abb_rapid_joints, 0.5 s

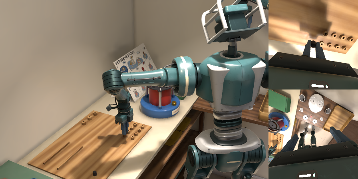R joints 136 27 -123 61 -51 102 -154, 524 -243 517, 0 0 -100, 0 -100 0, 110. L joints 58 108 -102 122 73 -50 73, 199 476 83, -1 1 -100, 81 -59 -1, 17. Torso joints 478. Base. Camera -1281 575 1101, 88 -9 -46, -12 -99 -3
T_ROB_R: MoveAbsJ [135.7,27.1,-123.3,60.7,-51.3,102.4,-154.1], vmax, fine, tool0;
T_ROB_R: g_MoveTo 110.0;
T_ROB_L: MoveAbsJ [57.9,107.9,-101.7,122.1,73.1,-49.8,73.3], vmax, fine, tool0;
T_ROB_L: g_MoveTo 16.8;
Set_torso [478.2];
Set_base [0.0,0.0,0.0];

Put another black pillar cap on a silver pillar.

T_ROB_L: MoveAbsJ [63.5,93.9,-87.3,119.6,79.2,-69.1,81.5], vmax, fine, tool0;
T_ROB_L: g_MoveTo 0.0;
Set_base [0.2,0.0,0.0];
